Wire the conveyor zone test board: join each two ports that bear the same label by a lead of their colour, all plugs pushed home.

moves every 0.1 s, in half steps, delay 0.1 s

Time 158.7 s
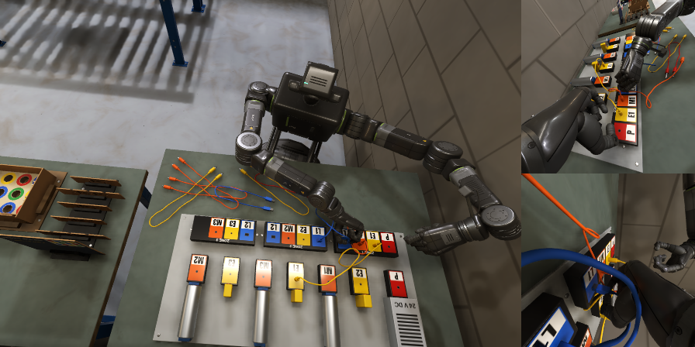C562 R591715298510563423599499512002t517534606i518557609m507546563r489543556l478542551e500688376 L633690301488597523590500545012t518472606i517434608m506457574r490460566l479461559e671674368

hold
hold
hold
hold
hold
hold
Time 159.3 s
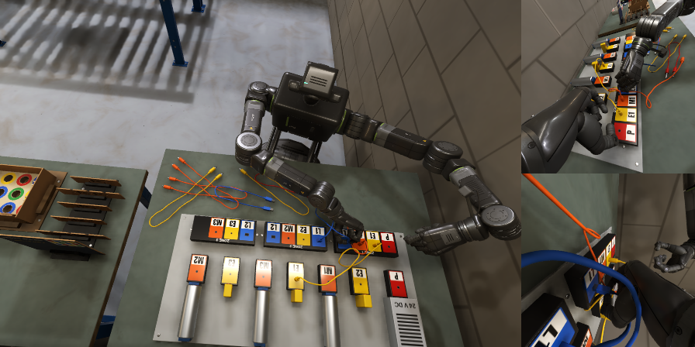C562 R591715298510563423599499512002t517534606i518557609m507546563r489543556l478542551e500688376 L633690301488597523590500545012t518472606i517434608m506457574r490460566l479461559e671674368

hold
R497508505
R496516506
R496522506e497508499
R497528503e501512497
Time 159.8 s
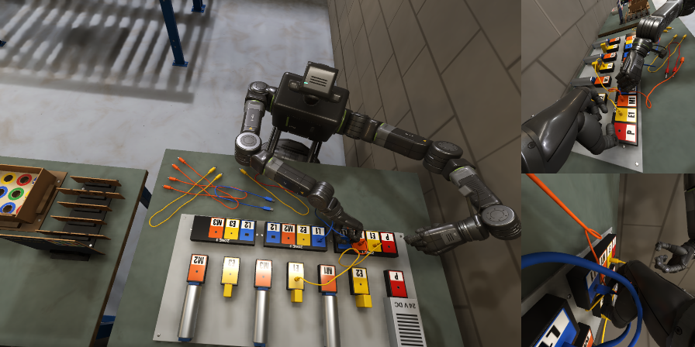C562 R590716298510563423599499512002t516535606i518557609m507546563r489543555l478542551e499688376 L633690301488597523590500545012t518472606i517434608m506457574r490460566l479461559e671674368

R496526501e501512497
R496524501e500512500
Re502508499
hold
R497516503
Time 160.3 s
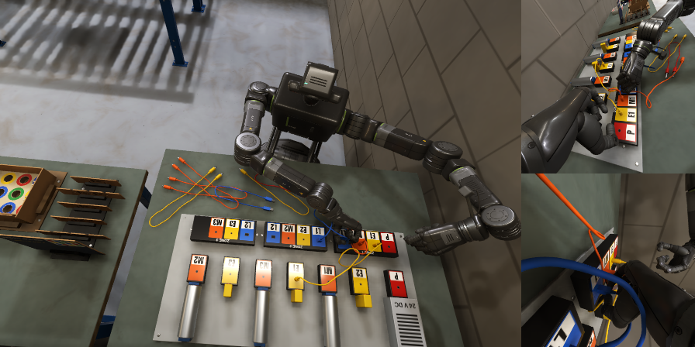C562 R590717298510563423599498512002t515535606i518557609m507546563r489543555l478542551e499688376 L633690301488597523589500545012t518472606i517434608m506457574r490460566l479461559e670674368

hold
hold
R497506503t505521487i506477483m500499499
R499496503500500500500t504517490i504480487
R499492503t503513493i503484490m500500499
R497490503t503511494i503486492
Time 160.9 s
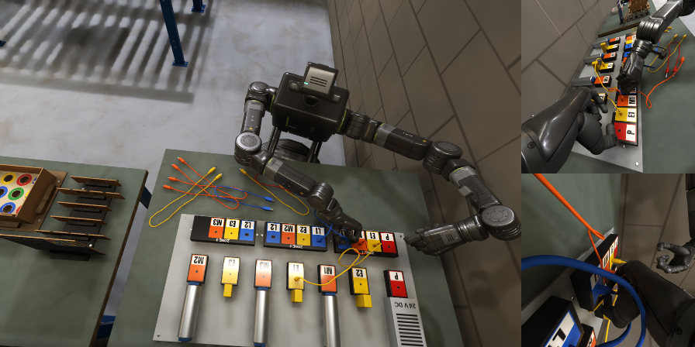C562 R591717298510563423599498512002t516535606i518557609m507545562r489543555l478542551e499688376 L633690301488597523589500545012t518472606i517434608m506457574r490460566l479461559e670674368

R497490503t502510495i502487493
Rt502509495i502488493
Rt501508496i502489494
hold
Rt500507496i500490494m500500501
